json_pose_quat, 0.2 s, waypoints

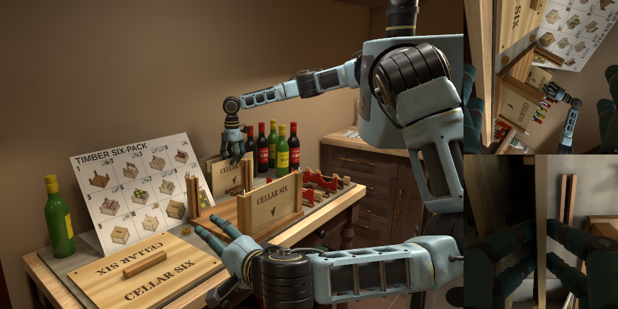R 556 -375 139, 0 0 -100, -87 50 0, 1, tips 19 -8 130, 19 9 131, -19 9 131, -19 -8 131. L 391 332 171, 61 -73 -32, 49 3 87, 112, tips 19 66 131, 19 -66 131, -19 -66 131, -19 66 131. Base. Camera 222 889 533, 25 -93 -27, -97 -25 -3
{"right": {"position": [0.556, -0.375, 0.139], "rotation": [0.001, -0.502, 0.865, 0.000], "gripper": 0.001, "thumb": [0.019, -0.008, 0.130], "index": [0.019, 0.009, 0.131], "middle": [-0.019, 0.009, 0.131], "ring": [-0.019, -0.008, 0.131]}, "left": {"position": [0.391, 0.332, 0.171], "rotation": [0.578, 0.692, 0.424, 0.085], "gripper": 0.112, "thumb": [0.019, 0.066, 0.131], "index": [0.019, -0.066, 0.131], "middle": [-0.019, -0.066, 0.131], "ring": [-0.019, 0.066, 0.131]}, "base": [0.000, 0.000, 0.000]}

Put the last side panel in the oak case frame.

{"right": {"position": [0.556, -0.375, 0.176], "rotation": [0.001, -0.502, 0.865, -0.001], "gripper": 0.000, "thumb": [0.019, 0.016, 0.115], "index": [0.019, -0.028, 0.103], "middle": [-0.019, -0.028, 0.103], "ring": [-0.019, 0.027, 0.105]}}
